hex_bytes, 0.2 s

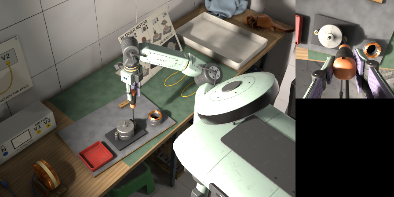R -65 1042 1097, 1 100 0, 59 0 81, 31. Base. Camera 2148, 0 70 72, 100 0 0

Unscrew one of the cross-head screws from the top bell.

8018047FF7F980927DD17800800800
